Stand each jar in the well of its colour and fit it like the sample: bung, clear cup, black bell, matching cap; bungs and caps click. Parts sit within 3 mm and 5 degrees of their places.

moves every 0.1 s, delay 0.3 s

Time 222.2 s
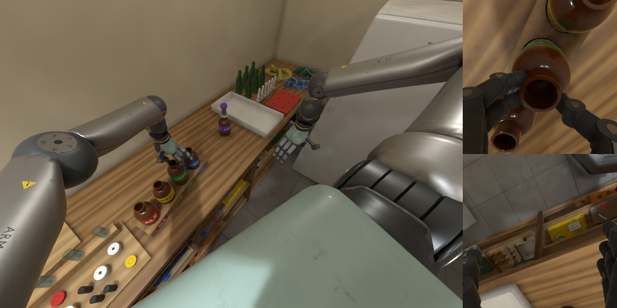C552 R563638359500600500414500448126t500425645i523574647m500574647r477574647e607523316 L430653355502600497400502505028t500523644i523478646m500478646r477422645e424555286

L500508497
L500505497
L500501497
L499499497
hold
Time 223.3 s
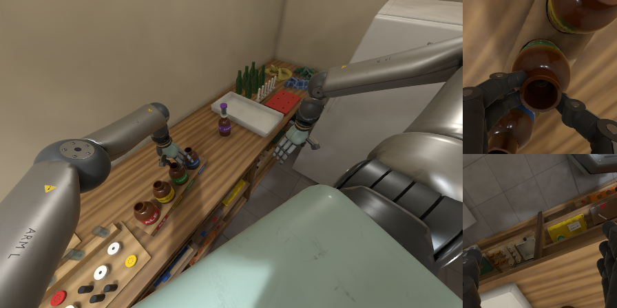C552 R563638359500600500414500448126t500425645i523574647m500574647r477574647e607523316 L430659355502600497400502505028t500523644i523478646m500478646r477422645e427560287

Lt500548502i500424483m500455501r500483489
Lt500549499i500436479r500487491
Lt500535494m500472494r500491493
Lt500517495i500486489m500487496
Lt500509497
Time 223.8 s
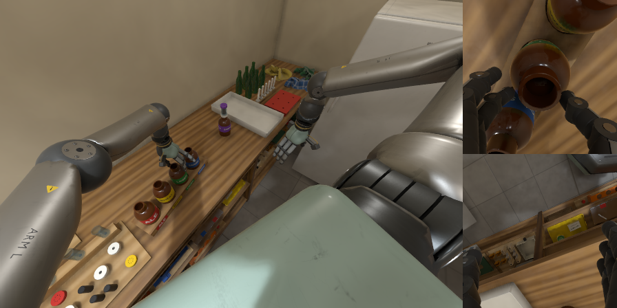C552 R563638359500600500414500448126t500425645i523574647m500574647r477574647e607523316 L430660355502600497400502505086t500549651i523421645m500445652r477405635e427560286

L498499494t500503498m500500499
L494498487t500498499m500505500r500499499
L490495478500501500500t500493499i500497497m500508500
L485492469t500491499m500510500
L481490461500502499500t500490499m500511499
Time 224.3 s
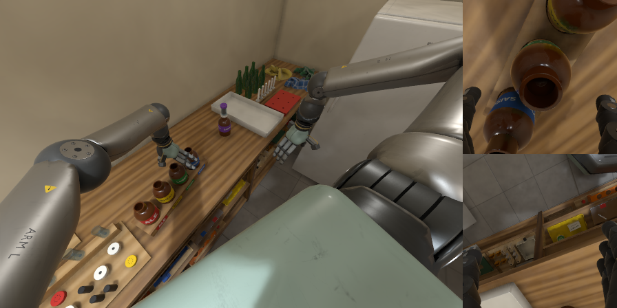C552 R563638359500600500415500448126t500425645i523574647m500574647r477574647e607523316 L429659355501600497400501505126t500574646i523400632m500427647r477398630e426560286

L479491455500503499500t500491500m500511500e449485476
L478494451500503500500t500493500m500511500e452487472
L478497451500502500500t500494500m500511500e457491470
L478499451500502500500t500494500m500511500e461494467
L477499451500503500500t500493500m500511500e463494466
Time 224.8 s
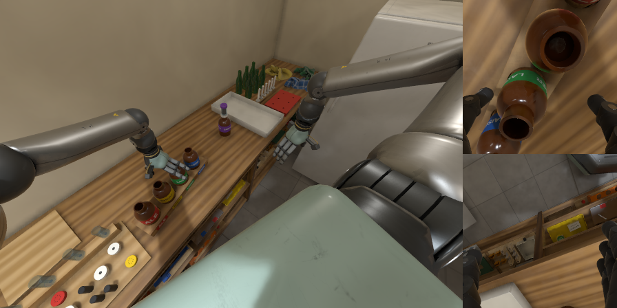C552 R563639359500600500414500448126t500425645i523574647m500574647r477574647e607524317 L420657336501600498400501509100t500561645i523401632m500444647r477397629e393551273

L476501450499503499500t500492500m500511500e467495465
L475499451500503499500t500491500m500505500
L476500452500503500500t500491500m500505500
L476501450499503500500t500491500m500503500
L477500451500503500500t500491500
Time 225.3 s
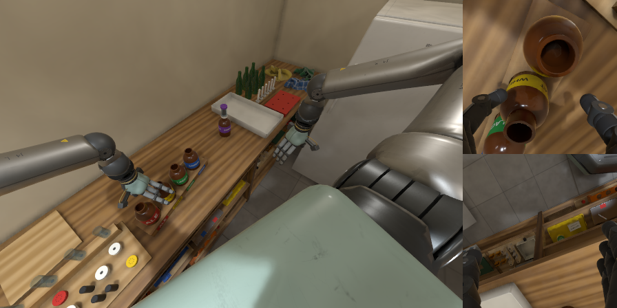C552 R563640360500600500414500448126t500425645i523574647m500574647r477574647e607524317 L408657313501600499401501513078t500554645i523401632m500458647r477397629e376549257

L477500451500503500500t500496500m500501500
L476500451500503500500t500491499i500498498m500519496r500502502
L475500451500503500500t500500499i500496497m500501500r500499500e487497454
L477502451500503500500t500497499e489504450
L477502452500503500500t500498500e491510444
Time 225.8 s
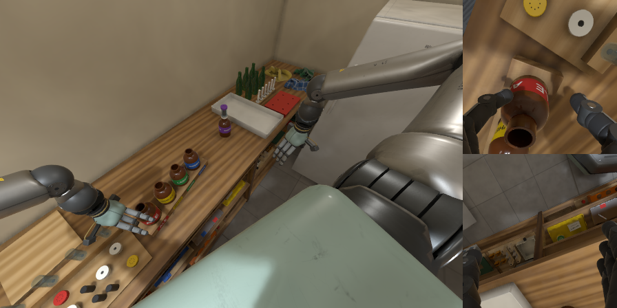C552 R563640360500600500415500448126t500425645i523574647m500574647r477574647e607525318 L396658287501600499402501519062t500543645i523401632m500463647r477397629e363548233

L476503451500503500500t500498500
L477505452500503500500
L478509453500502500500e504510445
L478514455500502500500e507512450
L478520455500502500500
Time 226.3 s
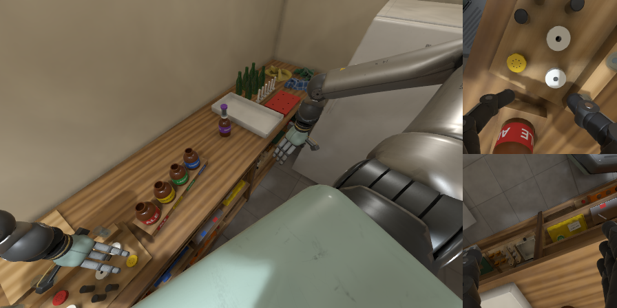C552 R563639360500600500414500448126t500425645i523574647m500574647r477574647e608524317 L382658262501600500403501524057t500539645i523398630m500464647r477398630e357549203

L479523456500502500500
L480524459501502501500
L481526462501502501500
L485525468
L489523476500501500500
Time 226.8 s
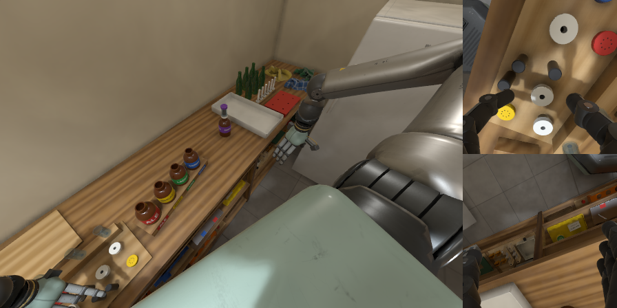C552 R563639360500600500415500448126t500425645i523574647m500574647r477574647e607524318 L370667238501600500404501528057t500539645i523397629m500464647r477398630e361554177

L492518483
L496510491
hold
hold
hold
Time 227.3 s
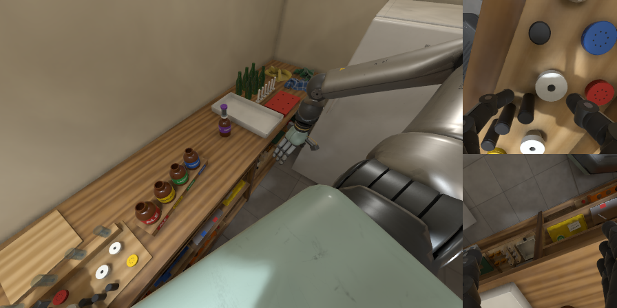C552 R563639360500600500415501448126t500425645i523574647m500574647r477574647e607524318 L362681222501600500405501531057t500539645i523397629m500464647r477398630e364556168

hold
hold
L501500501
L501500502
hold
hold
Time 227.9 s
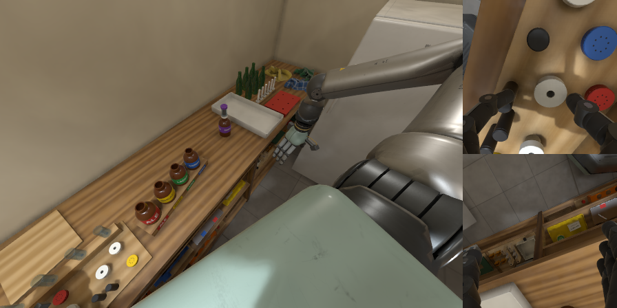C552 R563639360500600500415501448126t500425645i523574647m500574647r477574647e607524318 L362681222500600500405500531057t500539645i523397629m500464647r477398630e364556168

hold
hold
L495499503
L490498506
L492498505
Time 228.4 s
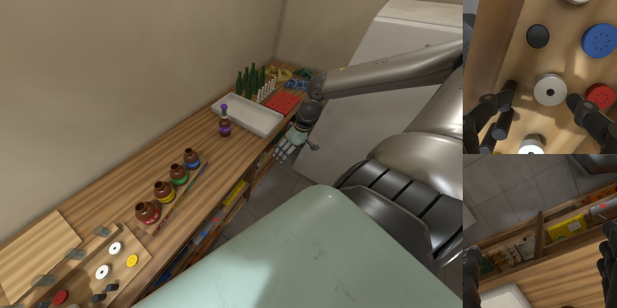C552 R563639360500600500414501448126t500425645i523574647m500574647r477574647e607524318 L362681222500600500405500531057t500539645i523397629m500464647r477398630e364557169

hold
hold
hold
hold
hold
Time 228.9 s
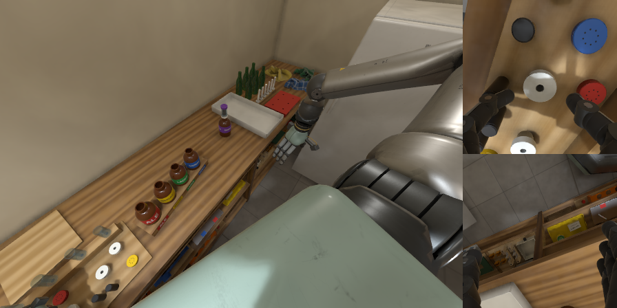C552 R563639360500600500414501448126t500425645i523574647m500574647r477574647e608524318 L359680224501600500405500531057t500539645i523397629m500464647r477398630e363557170

L500500498
hold
hold
hold
L501504499t500497500m500504500r500499499
L501510499t500495500m500505500
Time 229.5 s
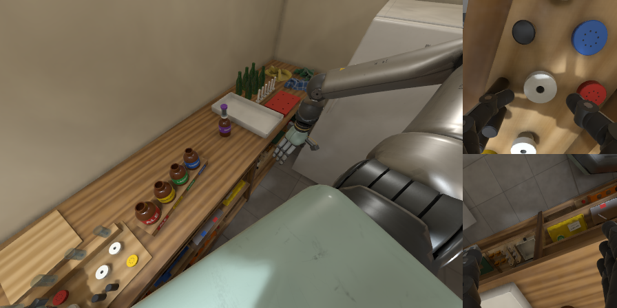C552 R563639360500600500415501448126t500425645i523574647m500574647r477574647e607524318 L359681224500600500405500531057t500539645i523397629m500464647r477398630e363557170

L501515499m500505500
L500517499t500495500m500505500r500499499
L500511500t500495500m500505500
Lt500495500m500505500
Lt500495500m500505500
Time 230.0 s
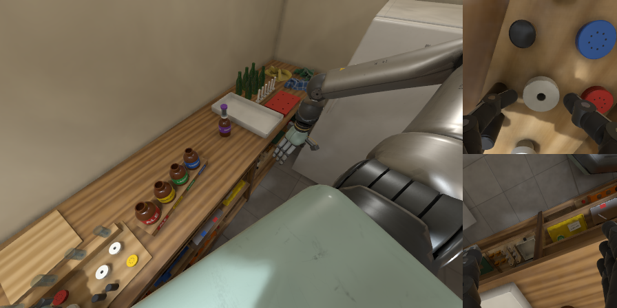C552 R563639360500600500415501448126t500425645i523574647m500574647r477574647e607524318 L359687224501600500405501531048t500534645i523397629m500469647r477399630e362558174

Lt500495500m500505500
Lt500495500m500505500
Lt500490497i500501501m500516495r500499499
Lt500473490i500504504m500540480r500502501
L501498499t500459478i500506505m500556459r500505504
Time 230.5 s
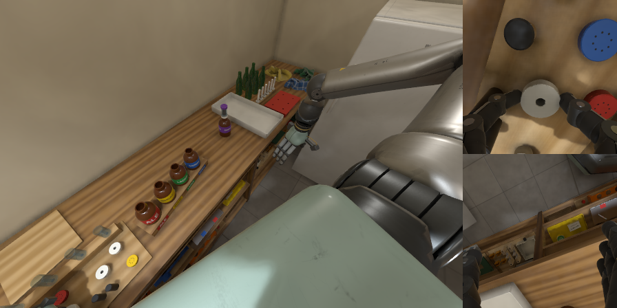C552 R563639360500600500414501448126t500425645i523574647m500574647r477574647e607524318 L359688224500600500405500531038t500529645i523397629m500474647r477399631e362559175

L501493500t500457475i500507506m500558454r500507505
L502485502t500456475i500508506m500558454r500505504
L505476506i500506504r500503502
L507468511t500458476r500501501
L512464520i500505503m500559453r500501501
L516464529i500506504r500502501
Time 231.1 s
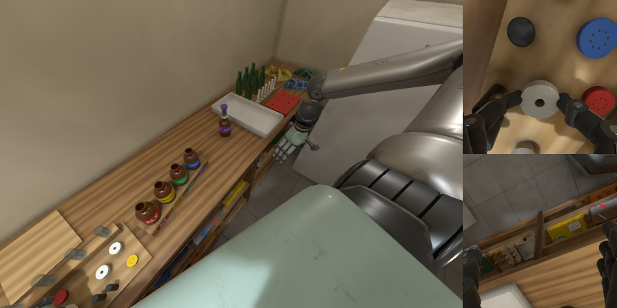C552 R563639360500600500414501448126t500425645i523574647m500574647r477574647e608524318 L360683225500600500405500531033t500526644i523407637m500476646r477409639e363557172

L520470536
L523477540i500505503
L524481542i500502501
L524482542
L524482542
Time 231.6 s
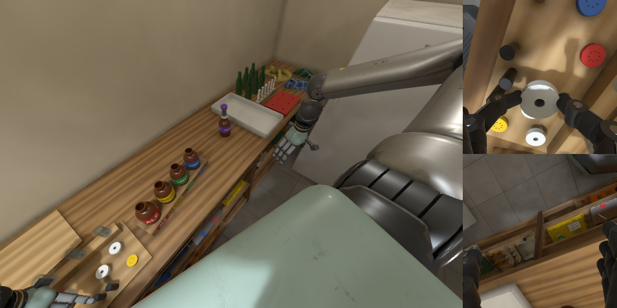C552 R563639360500600500415501448126t500425645i523574647m500574647r477574647e607524318 L366667238500600501405500531033t500526644i523414642m500476646r477414642e361555175

L524482542i500501500
L524482542
L524482542e501493552
L523483542i500503501e503491552
L524482542e506491550
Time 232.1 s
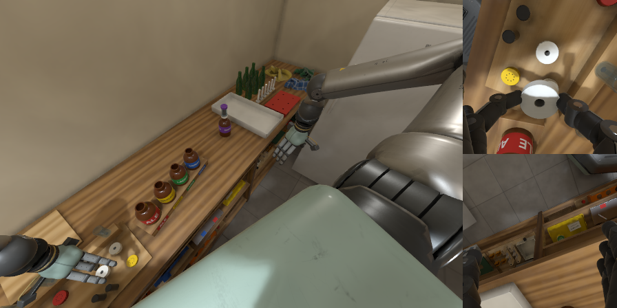C552 R563639360500600500414501448126t500425645i523574647m500574647r477574647e608524318 L381656263500600500405500531033t500526644i523417643m500476646r477417643e357554203

Re498500502 L524482542i500504502e511484551
L524483541e514482549
L523484541e519482549
L523485542e523483549
L524490544e525490547
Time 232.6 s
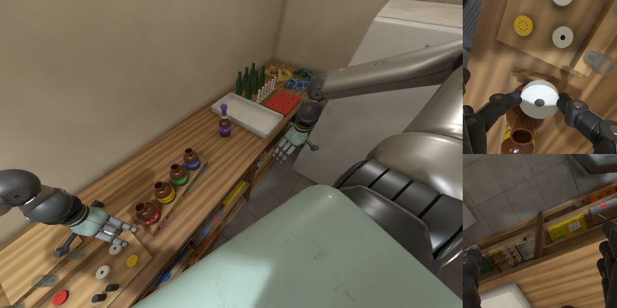C552 R563640360500600500415501448126t500425645i523574647m500574647r477574647e607524318 L393648284501600500405501531033t500526644i523420644m500476646r477417643e360548225

L524495544
L524498544
L524498544501501501500
L524499543
L525500544
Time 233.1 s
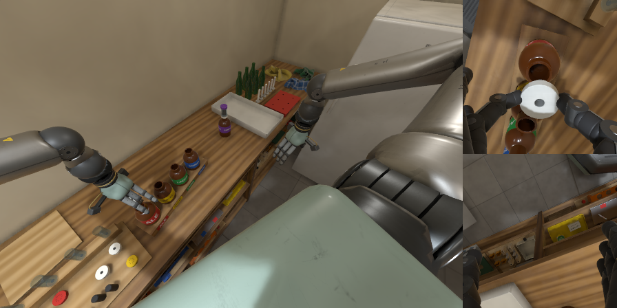C552 R563639360500600500414500448126t500425645i523574647m500574647r477574647e607524317 L406642308501600500405501531033t500526644i523422645m500476646r477417643e371541250

L525502545
L524504543
L523505540
L520506535
L515507528
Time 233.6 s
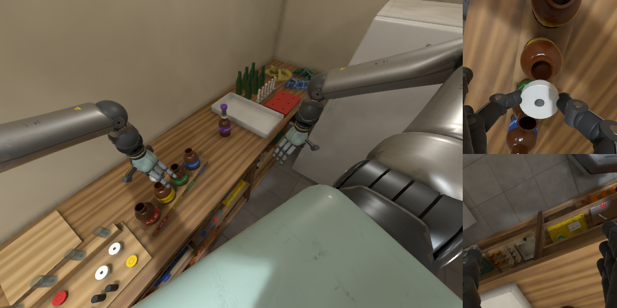C552 R563639360500600500414501448126t500425645i523574647m500574647r477574647e607524317 L420642333500600500405500532033t500526644i523422645m500476646r477417643e391544270

L511508520
L505504509
hold
hold
L499499498
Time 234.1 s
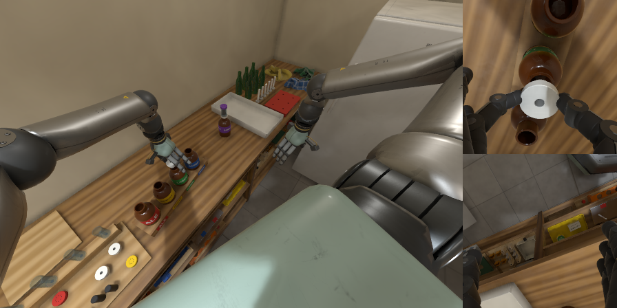C552 R563639359500600500414500448126t500425645i523574647m500574647r477574647e607524317 L430647352500600500405500532033t500526644i523422645m500476646r477417643e414550283

hold
hold
hold
hold
L499498497
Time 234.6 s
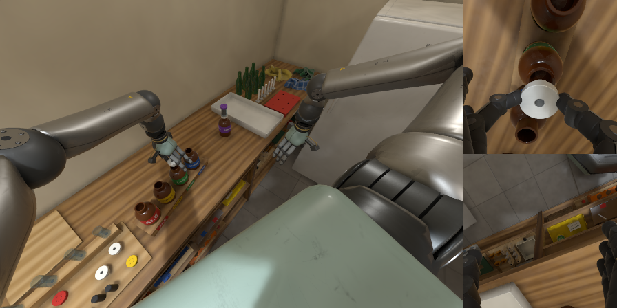C552 R563639359500600500415501448126t500425645i523574647m500574647r477574647e607524317 L430647352500600500405500531033t500526644i523422645m500476646r477417643e414550283

L498498496
hold
hold
hold
L499502497
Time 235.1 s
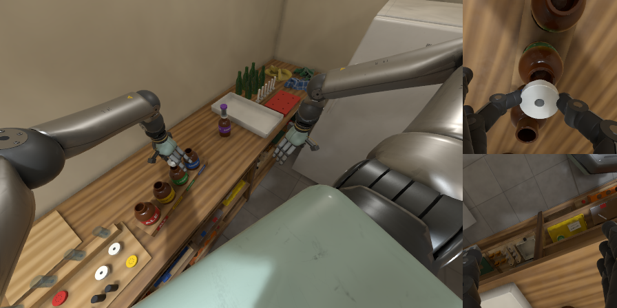C552 R563639359500600500414500448126t500425645i523574647m500574647r477574647e607524317 L430647352500600500405500531033t500526644i523422645m500476646r477417643e413550283

L498505496
L498507496
L499508497
L500510498
L500510498
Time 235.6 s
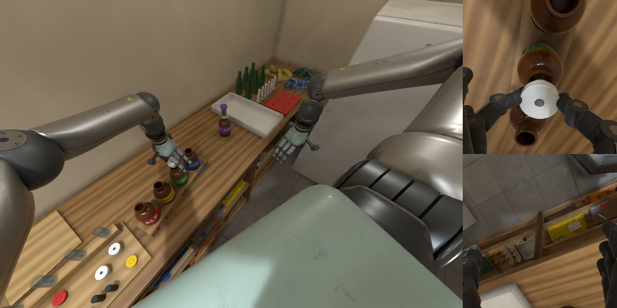C552 R563639359500600500414500448126t500425645i523574647m500574647r477574647e607524317 L429649351500600500405500531033t500526644i523422645m500476646r477417643e413551283

L500506498
hold
hold
hold
L499506498
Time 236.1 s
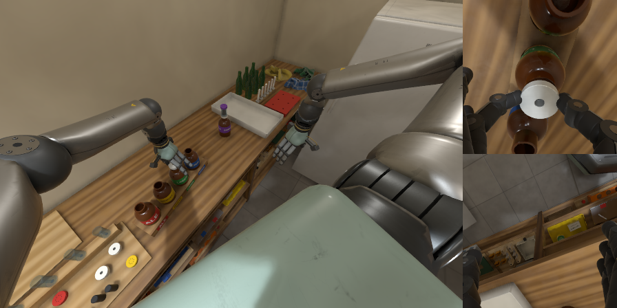C552 R563639359500600500414500448126t500425645i523574647m500574647r477574647e607524317 L430653351500600500405500531033t500526644i523422645m500476646r477417643e414554283

L499513498
L500515497
L500513497
L500514497m500559455
L501512497499500500500
L500505497
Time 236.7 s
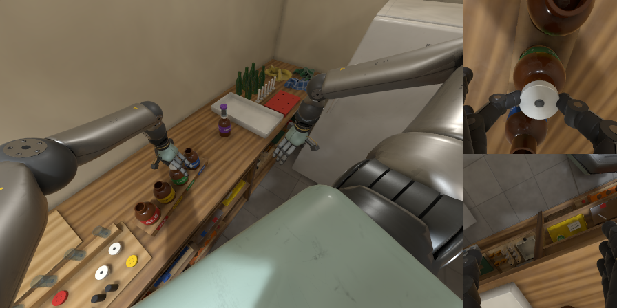C552 R563639360500600500414500448126t500425645i523574647m500574647r477574647e607524317 L429656352500600501405500531033t500526643i523422645m500475646r477417643e414556284

L500499497
L500498497
hold
hold
Lt500467484m500550470r500496497
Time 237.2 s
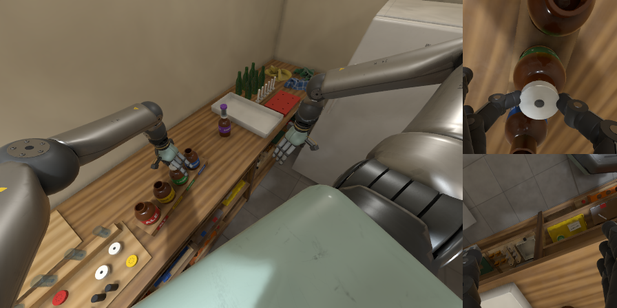C552 R563639360500600500414500448126t500425645i523574647m500574647r477574647e607524317 L429656352500600500405500531033t500526643i523422645m500475645r477417643e415556284

Lt500488496m500520494r500498499
L500499498t500501500m500500501r500499500
hold
Lm500499500
Lt500499500
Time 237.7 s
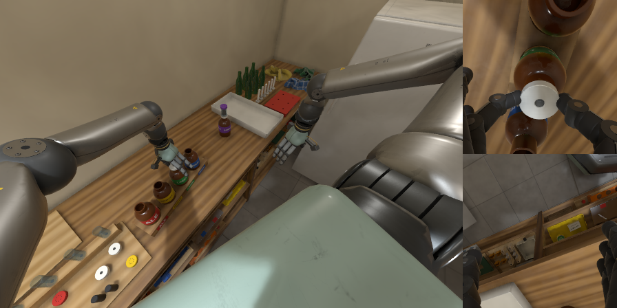C552 R563639359500600500415500448126t500425645i523574647m500574647r477574647e607524317 L429656351500600500405500531034t500527643i523422645m500475646r477417644e414556283

Lt500502500i500496498m500497499r500497498
Lt500507501i500489494m500493500r500492495
Lt500509501i500486492m500491500r500487491
Li500486492m500494501r500487491
Lt500503500i500487491m500498500r500490492
Li500489492r500495496
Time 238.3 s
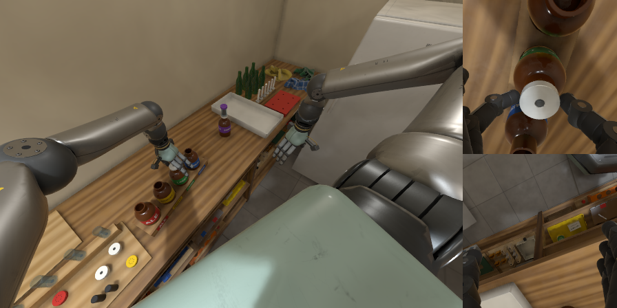C552 R563639359500600500414500448126t500425645i523574647m500574647r477574647e607524317 L430656351500600500405500531045t500532644i523416642m500469646r477412640e415556283

L500498498i500494495r500495496
L499491497e501493500
L498484496i500496496r500498498e498486500
L495480493e492486498
L492482488r500498498
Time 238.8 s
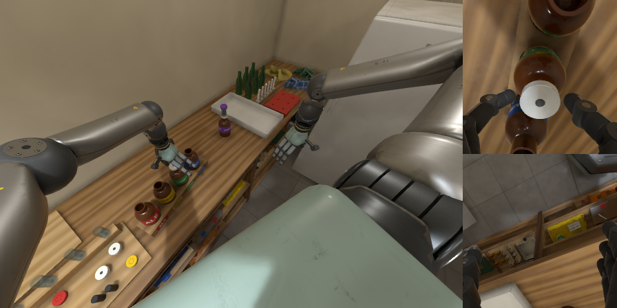C552 R563639359500600500414500448126t500425645i523574647m500574647r477574647e607524317 L430654351500600500405500531053t500536645i523400632m500465646r477399631e414554283

L484486480i500496497r500497497
L476491471
L469494463
L465497458i500499499
L465498458
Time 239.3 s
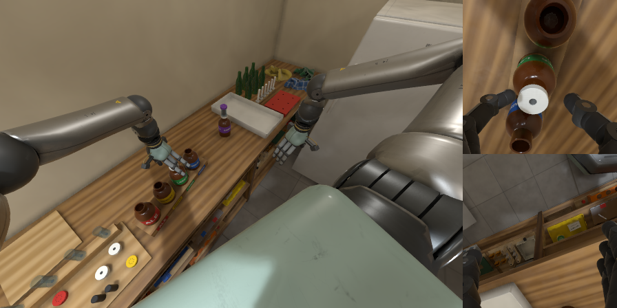C552 R563640359500600500414500448126t500425645i523574647m500574647r477574647e607524317 L423647344500600500405499531053t500536645i523398630m500465646r477400631e401547277

L465499458
L464499457e467493465
L465500458
L464500457
L464500457
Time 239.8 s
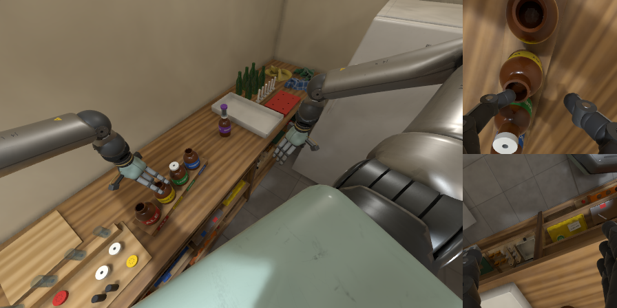C552 R563639360500600500415500448126t500425645i523574647m500574647r477574647e607524317 L404645322500600501405499531053t500536645i523397629m500465646r477400631e378544259

L464501458
L464503458
L465505458e484499461
L466506459
L465507459
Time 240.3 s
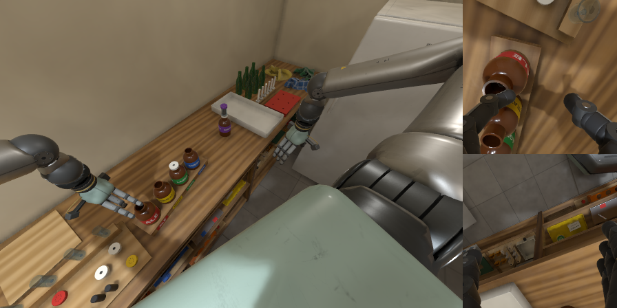C552 R563639360500600500415500448126t500425645i523574647m500574647r477574647e607523317 L386646302500600501405499531053t500536645i523397629m500465646r477400631e366542240

L464508458
L465508459
L465508458
L465507459e498501466
L465507459
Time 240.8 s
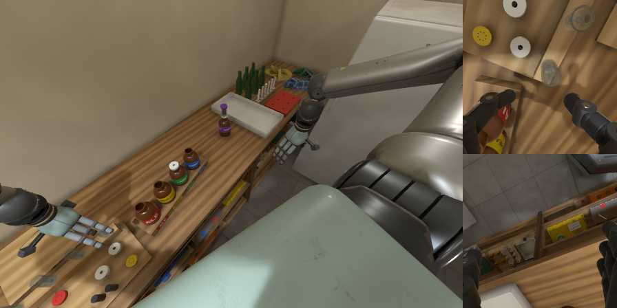C552 R563639360500600500414500448126t500425645i523574647m500574647r477574647e607524317 L367650280500600500405500531053t500536645i523397629m500465646r477400631e358544217

L465508459
L465509458e502512466
L465508459500499500500e503512469
L466508459e505506475
L466508460e504504480
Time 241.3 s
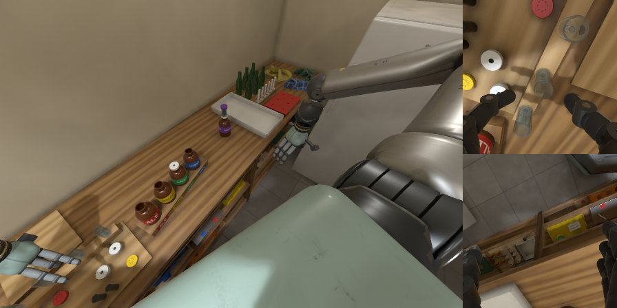C552 R563640360500600500415500448126t500425645i523574647m500574647r477574647e607524318 L347655258500600500405500532053t500536645i523397629m500465646r477400631e357547196

L466509460e504506482
L469510462e503508486
L471509466e502508491
L477508472e501503495
L484507480e499502500
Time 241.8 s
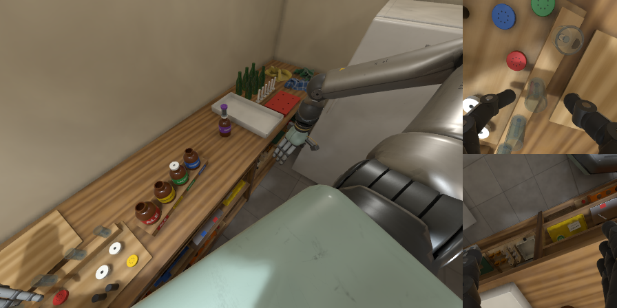C552 R563639360500600500415501448126t500425645i523574647m500574647r477574647e607524318 L328660236500600500405500531053t500536645i523397629m500465646r477400631e359551181

L491503489
hold
hold
hold
hold
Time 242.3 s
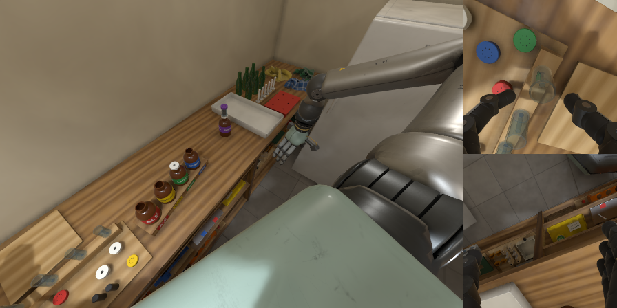C552 R563639360500600500415501448126t500425645i523574647m500574647r477574647e608524318 L318664226500600500405500531053t500536645i523397629m500465646r477400631e361553178

hold
L501500500
L502500501
hold
hold
hold
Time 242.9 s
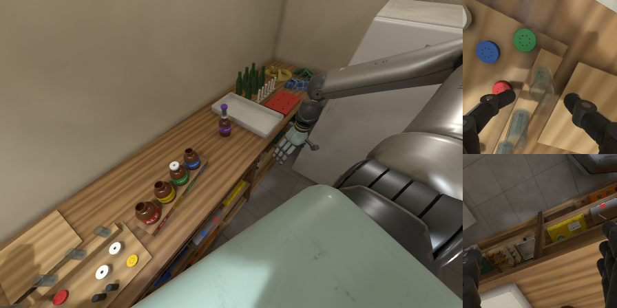C552 R563639360500600500415501448126t500425645i523574647m500574647r477574647e608524318 L319664226500600500405500531053t500536645i523397629m500465646r477400631e361553178

L499505500t500497500m500503500r500498498
L498512500t500495500m500505500
L498516500
L499515500t500496500m500505500
L501509500t500496500m500505500
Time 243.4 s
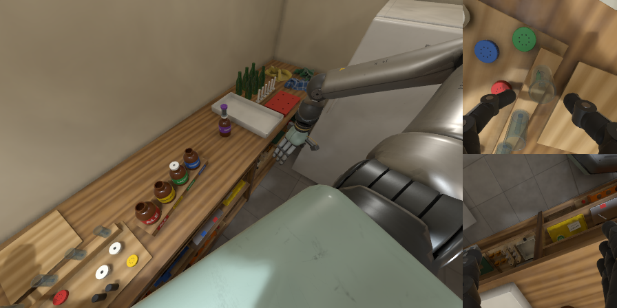C552 R563639360500600500415501448126t500425645i523574647m500574647r477574647e607524318 L318666226500600500405500531051t500535645i523397629m500466646r477400632e360553179

Lt500496500m500505500
Lt500495500m500505500
Lm500504500
Lt500496500m500504500
Lt500496500m500504500
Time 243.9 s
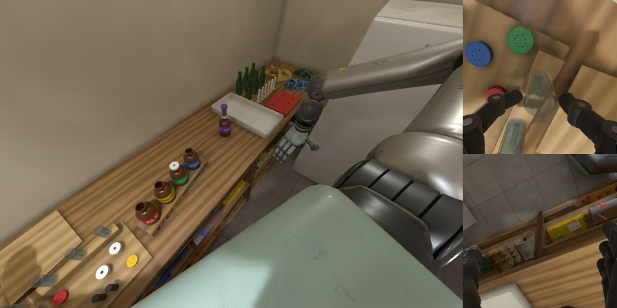C552 R563639360500600500414501448126t500425645i523574647m500574647r477574647e608524318 L318671226500600500405500531037t500529645i523397629m500474646r477401632e360555182

Lt500500501m500501500
Lt500496499i500502502m500507498r500498498
L501497499t500492498i500506505m500513496r500501501
L501488499t500489496m500516494r500504504
L501478499i500506505m500515495r500506505
L502472500t500489497i500506505m500516495r500507505
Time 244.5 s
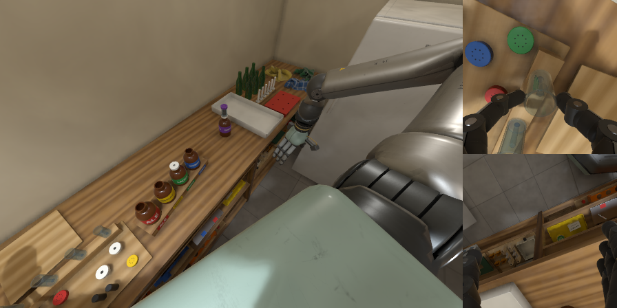C552 R563639360500600500415501448126t500425645i523574647m500574647r477574647e608524318 L318671227500600500405500531032t500527645i523397629m500477647r477401632e359555182

L504468502i500506505r500507505
L510464511i500507505
L517461518r500505503
L523460525
L527463528i500503502r500503502
